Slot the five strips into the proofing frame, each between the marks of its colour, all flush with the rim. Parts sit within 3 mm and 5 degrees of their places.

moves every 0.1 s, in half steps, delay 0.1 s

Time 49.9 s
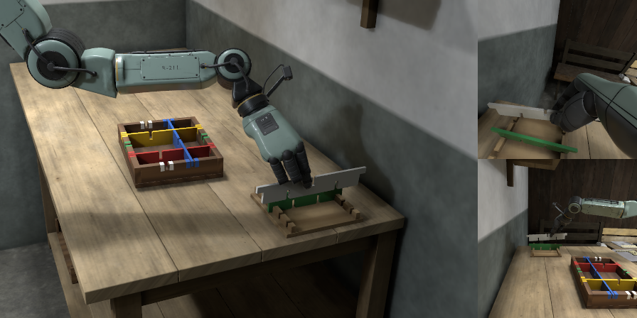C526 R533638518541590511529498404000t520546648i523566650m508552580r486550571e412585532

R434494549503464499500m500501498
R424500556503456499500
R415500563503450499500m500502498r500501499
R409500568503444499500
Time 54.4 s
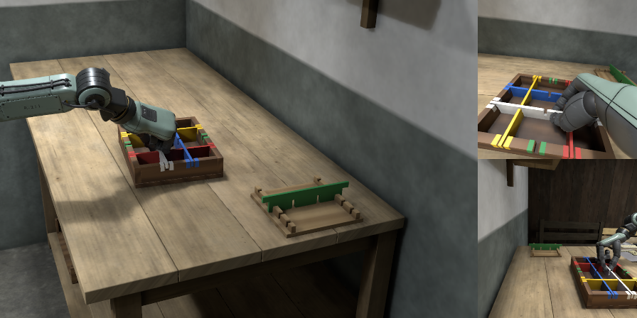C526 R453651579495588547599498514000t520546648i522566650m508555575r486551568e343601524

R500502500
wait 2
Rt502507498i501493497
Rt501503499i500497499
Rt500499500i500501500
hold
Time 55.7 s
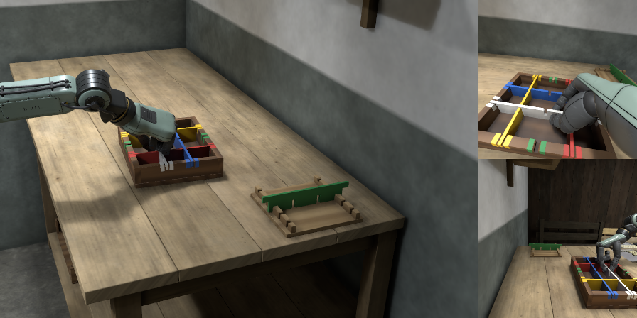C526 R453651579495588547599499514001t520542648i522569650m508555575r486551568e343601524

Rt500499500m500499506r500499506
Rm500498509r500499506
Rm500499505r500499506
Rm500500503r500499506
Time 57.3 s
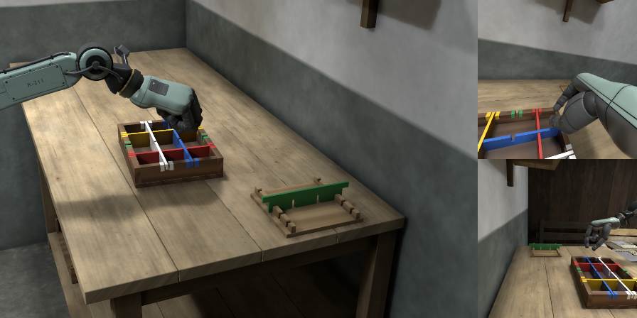C526 R474633567530588536594479474002t520541648i521572650m508552590r487548579e346602524

R579502456503546482500
R588504451508550486500
R598502446512552492500
R604502444513554499500
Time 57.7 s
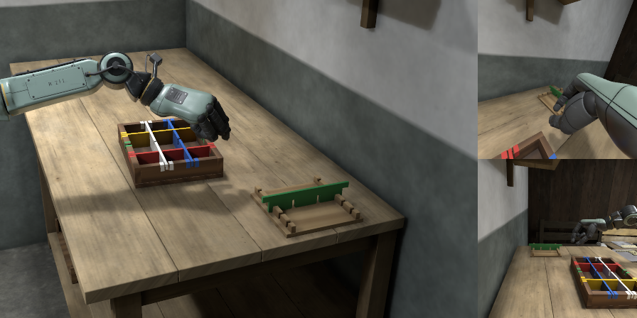C526 R491633558549583527579471446002t520541648i521572650m508552590r487548579e356602527

R602500443513552505500
R598500448515546512500
R589500453513542516500
R579500456512538520500
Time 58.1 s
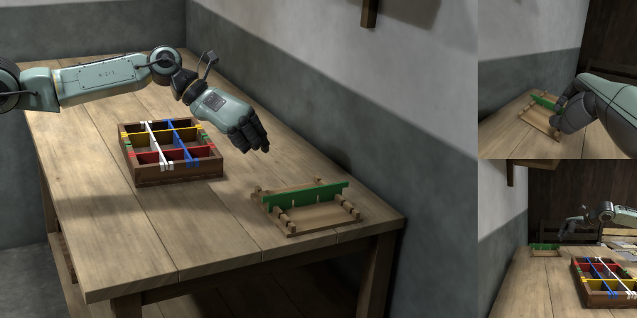C526 R515633544553583516551483416002t520541648i521572650m508552590r487548579e380598534

R574502460511534521500
R568506464508530518500
R557516469506522513500
R550526472505516510500
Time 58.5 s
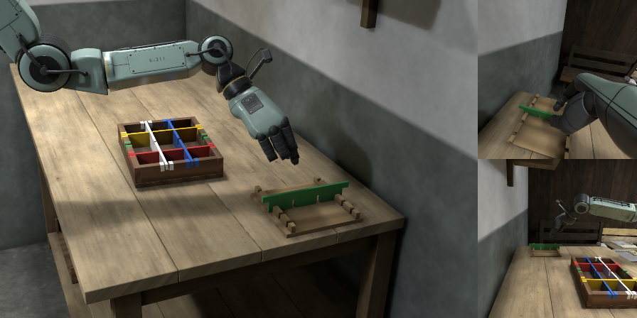C526 R529634537546588511533495406002t520541648i521572650m508552590r487548579e406588538

R539528477503512508500
R523530485500506504500
R508528495499502502500
hold
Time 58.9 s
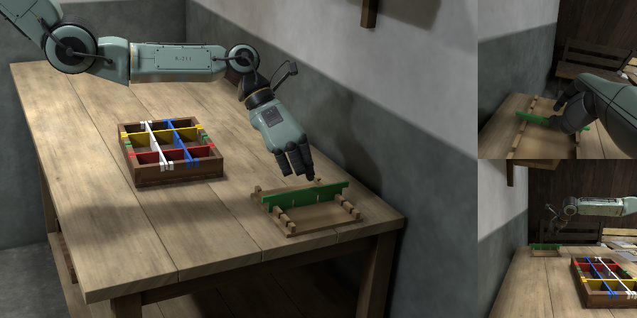C526 R538640531541591509524499403002t520541648i521572650m508552590r487548579e419578539

R500502500
hold
hold
R500516500
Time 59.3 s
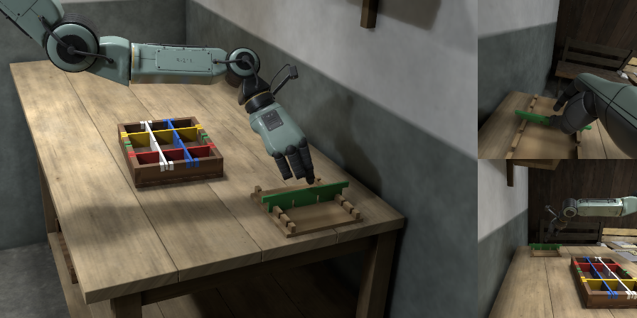C526 R538642531541591509524499403002t520541648i521572650m508552590r487548579e420577539

R499530497
R499534497
R498532499
R498528499
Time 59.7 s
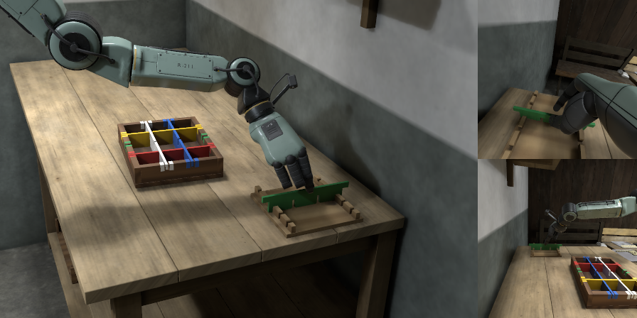C526 R538649531541591509524499403002t520541648i521572650m508552590r487548579e421576539

R500520500
hold
R498502499
hold
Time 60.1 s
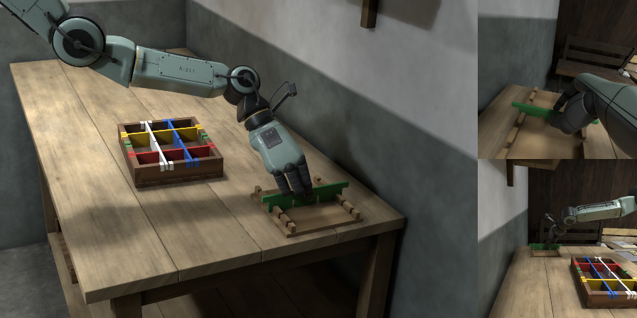C526 R538652531542591509524499403002t520541648i521572650m508552590r487548579e423575539

hold
Ri500499500
Rt500503500i501496500
hold
Ri501496500
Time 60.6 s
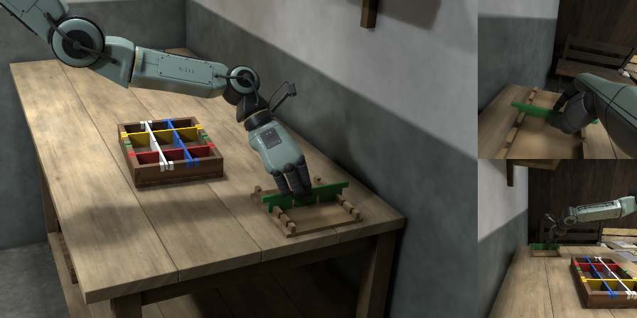C526 R538652531541591509524499403002t520541648i521571650m508552590r487548579e423575539

Rt500503500i500496500
Ri500496500
Rt500503500i500495500
Rt500501500i500497499m500500499
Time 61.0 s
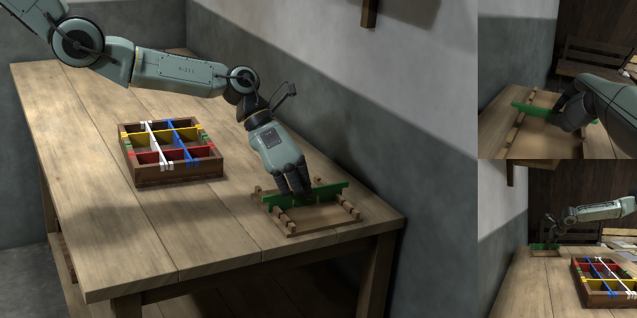C526 R538652531541591509524499403000t520544648i522567650m508552590r487548579e423575539

Rt500505498i501494497m500500497r500501498
Rt501509497i502491496m500499496r500500496
R501498503m500500496
R502482501t501509497m500500496r500500497
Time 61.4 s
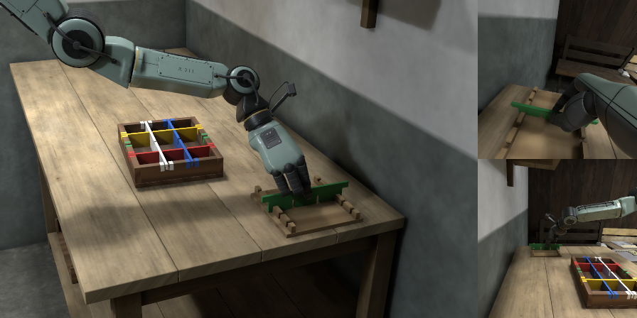C526 R538652531541591509524499403000t520544648i522565650m508552587r487549577e423575539

R497464501m500500496r500500497
R488450508m500500496r500500497
R479442515m500500496r500501497
R464448527500502500500m500500496r500501497
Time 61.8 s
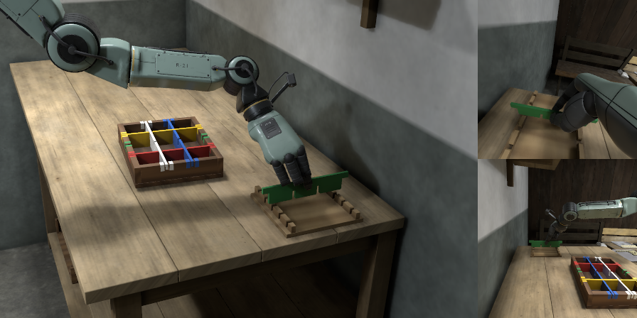C526 R537645532541591509524499403000t520545648i523565650m508552582r487548573e419578539

R438464544
R417478560500502500500m500500497r500501497
R405490568500502500500
R401498571500504500500m500501498r500501498
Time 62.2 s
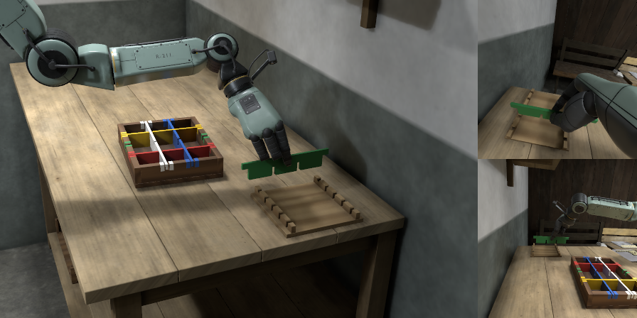C526 R524636541542590509523499403000t520545648i523565650m508552578r487550570e406587541

R399502572499504502500
R401502573499504502500m500502499r500502499
R401504571
R399502572502502501500
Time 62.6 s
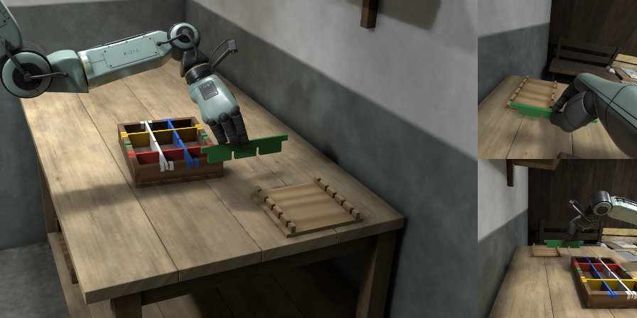C526 R502636556542590507520498402000t520545648i523565650m508553576r486551568e391594544

R399502572501504503500
R401502571499504502500
R401502573
R402504569501502503500
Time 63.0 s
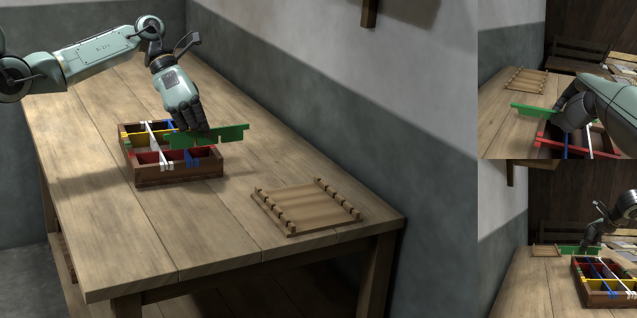C526 R480636572543590506518498402000t520545648i523565650m508554576r486552568e379597545

R413504563
R428508553499502502500
R451514537
R473514520
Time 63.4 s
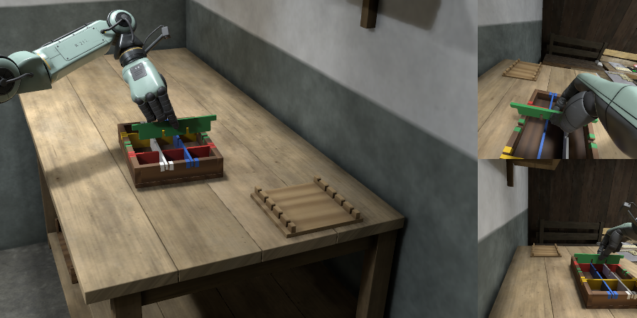C526 R461637585543590505516498401000t520545648i523565650m508554576r486552568e372598547

R490508509
hold
R500500500502500501500
hold
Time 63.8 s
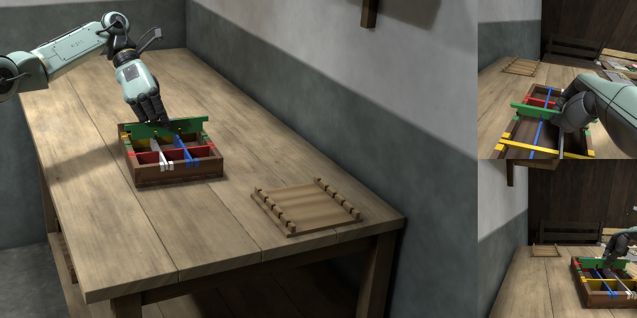C526 R457638588542591505516498401000t520545648i523565650m508554576r486552568e371598548

R500502500
R500508500501504503500
R500514500503506503500
R500520500
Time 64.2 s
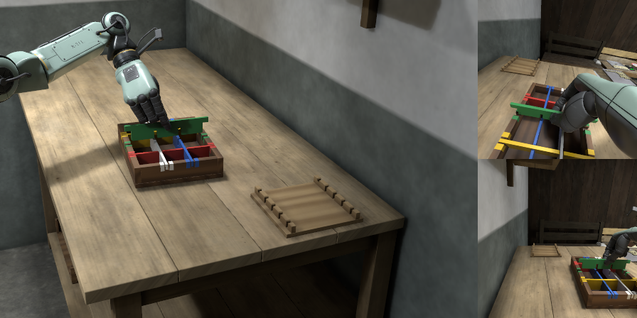C526 R457639588541591505515499401000t520545648i523565650m508554576r486552568e372598548

R500522500
R499522497
R498518499
R500510500
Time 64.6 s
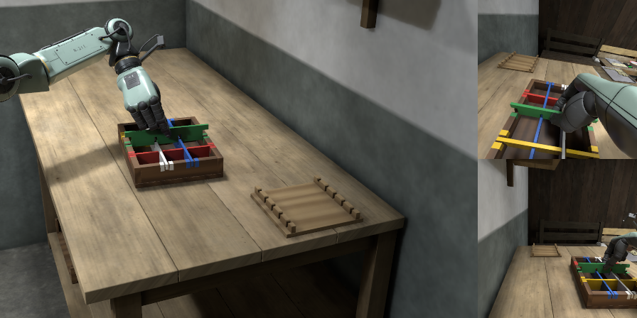C526 R457644588541591506513500401000t520545648i523565650m508554576r486552568e372598548

hold
hold
hold
hold
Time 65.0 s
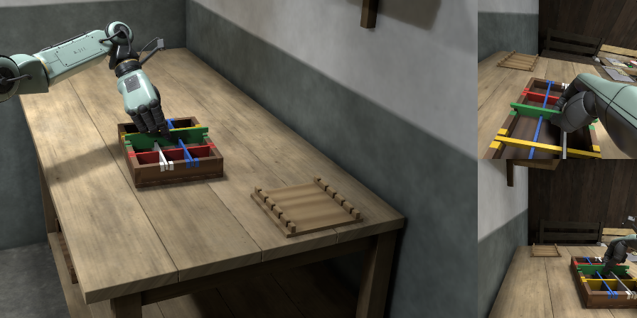C526 R457645588541591506513500401000t520545648i523565650m508554576r486552568e372598548

R500502500
R500506500
R500508500
R500510500t502508498
R500510500
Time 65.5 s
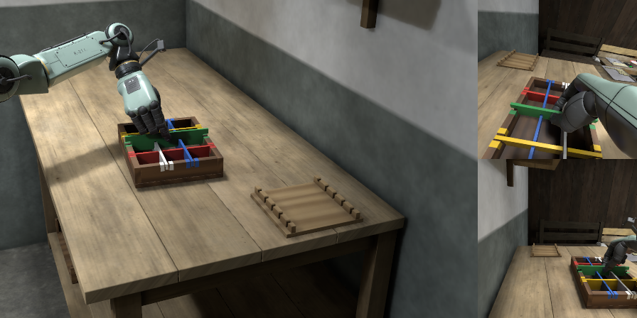C526 R457647588541591506513500401000t520545648i523565650m508554576r486552568e372598548

R500510500
R500510500
R500510500
R500510500
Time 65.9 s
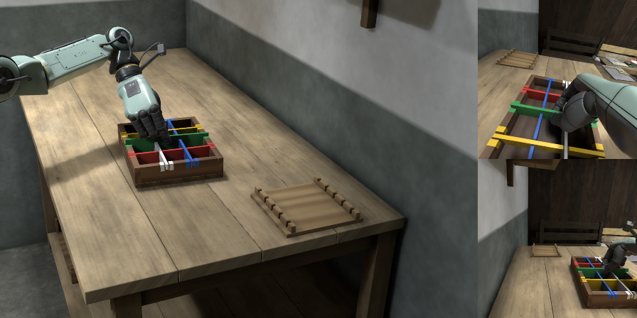C526 R457649588541591506513500401000t520545648i523565650m508554576r486552568e372598548

R500510500
R500510500
R500506500
hold
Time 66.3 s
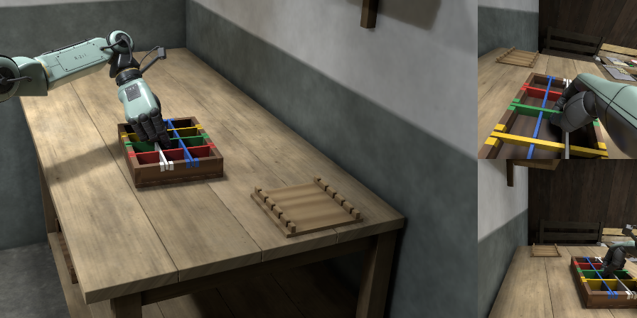C526 R457651588541591506513500401000t520545648i523565650m508554576r486552568e372598548

hold
Rt501506498i500494498
Rt500501500i500499500
Rt500499500i500501500
hold
Rt500499500i500501500
Rt500499500i500501500
Rt501497500i500503500
hold
Rt500498500i499503500m500499502r500499502
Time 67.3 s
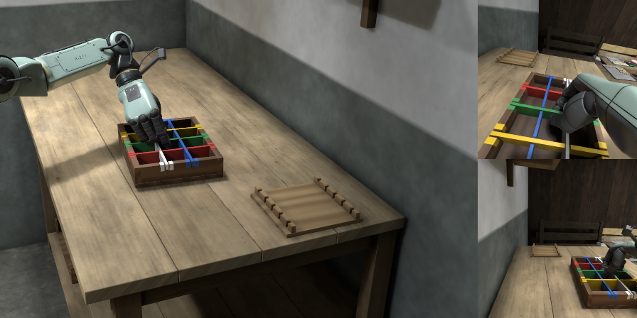C526 R457651588541591506513500401000t520543648i522568650m508554576r486552568e372598548

Ri499503500m500501504r500498506
Rm500500506
Rm500497507r500499506
Rt499499500m500498508r500499506
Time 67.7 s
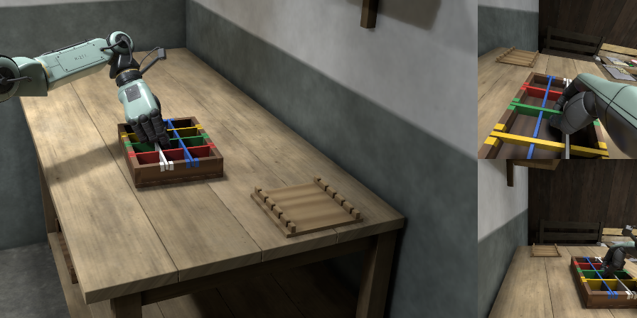C526 R457651588541591506513500401003t520541648i522572650m508554580r487550572e372598548

Rr500498505
Rm500501504r500499504
R500494500t500497500i499503500m500500503
R498478499t500493500i499507500r500500501
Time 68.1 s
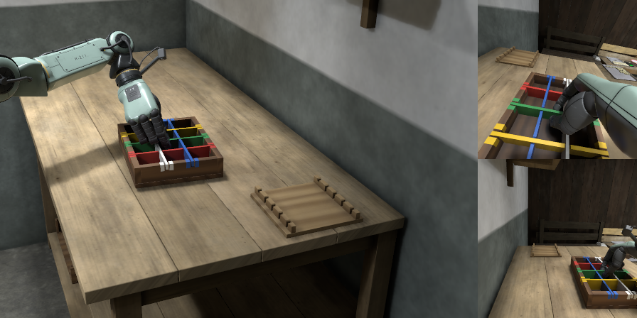C526 R457651588541591506513500401003t519540648i522572650m508552587r487549578e372598548

R498458499t500491500i498510500
R500440500t500489500i498511500
R502434501t500491500i499509500
R503446499
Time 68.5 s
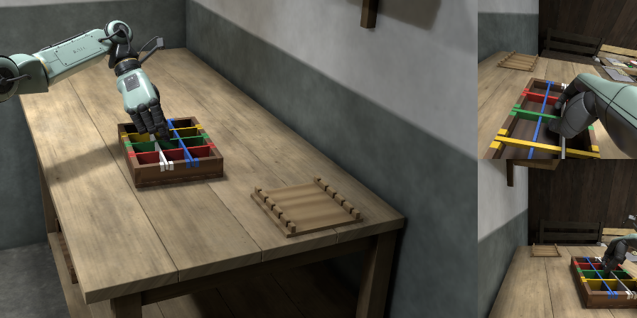C526 R457643588541591506514501401017t519531648i520581650m508552590r487549580e372598548

R501462498
R500482500
hold
R500500500
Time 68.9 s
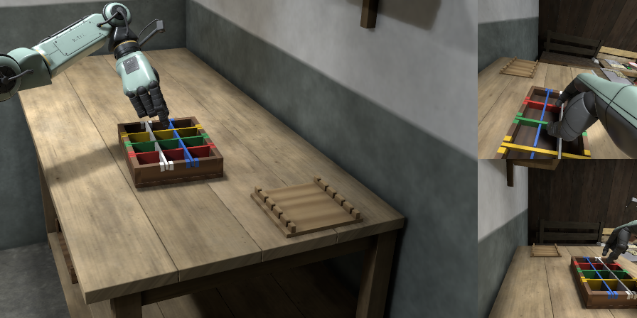C526 R457634588541591506513501401025t519526648i520587650m508552590r487549580e372598549

hold
hold
hold
hold
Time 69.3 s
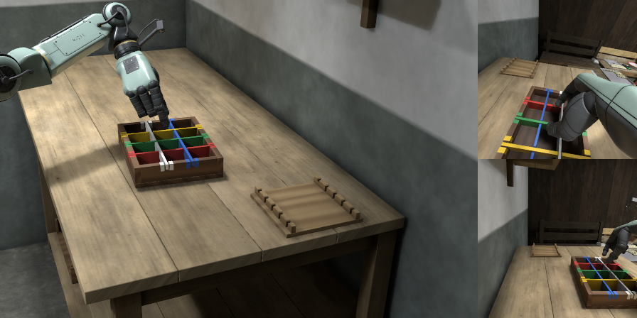C526 R457634588541591506513500401025t519526648i520587650m508552590r487549580e372598549

hold
hold
hold
hold
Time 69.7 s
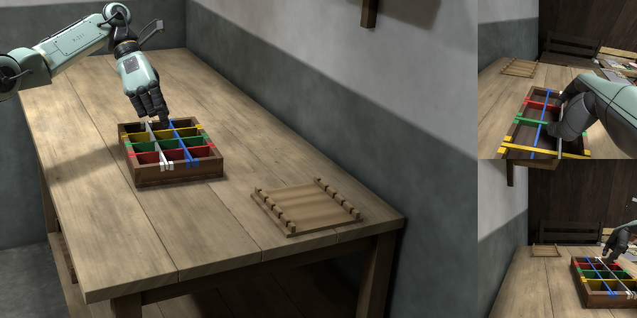C526 R457634588541591506513500401025t519526648i520587650m508552590r487549580e372598549

done
